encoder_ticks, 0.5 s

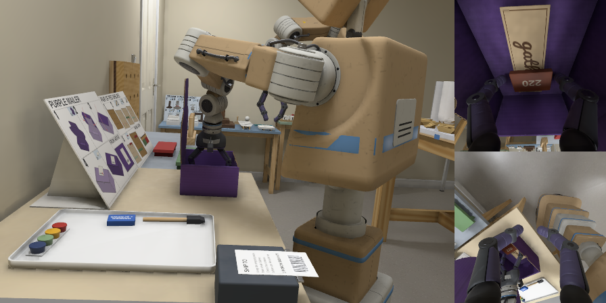R joints 137 29 -117 109 -74 35 -17, 370 -237 210, 0 1 -100, -100 -5 0, 23, tips 0 -20 146, 0 19 146. L joints 103 -5 -115 77 -55 8 35, 446 0 33, 15 -18 -97, 77 64 0, 84, tips 0 51 146, 0 -50 147. Torso joints 440. Base. Camera -312 954 346, 58 -79 -19, -80 -60 6
3609,2376,715,3292,1209,2448,1857,23,0,-20,146,0,19,146,3221,1996,741,2926,1420,2142,2442,84,0,51,146,0,-50,147,440,0,0,2048

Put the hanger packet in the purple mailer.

3609,2377,715,3293,1209,2448,1857,23,0,-20,146,0,20,146,3253,1996,758,2932,1389,2172,2447,84,0,51,146,0,-51,146,440,0,0,2048
